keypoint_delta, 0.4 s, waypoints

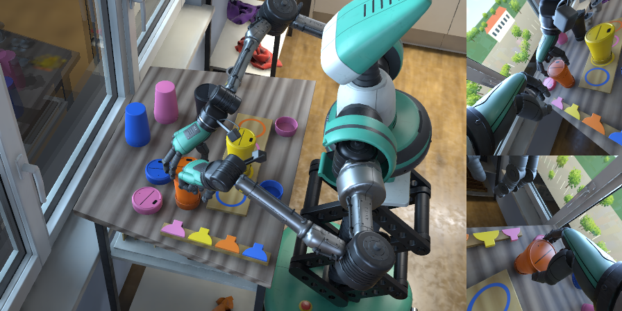R -57 1196 1084, 0 100 -2, -92 0 -40, 75, tips 15 4 124, 24 94 125, 6 94 125, -10 43 56, -22 42 51. L -19 1122 939, -4 100 5, 59 6 -81, 15, tips 15 -32 124, 24 -62 126, 6 -61 125, -10 -41 66, -21 -39 59. Base. Camera 1333, 4 72 69, 100 -5 0

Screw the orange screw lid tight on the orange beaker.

R500495499492500475508502530t505554486i497471499m500472496r500500500l500500500 L499500500502500496497499504t500500500i500500500m500500500r500500499l499500500
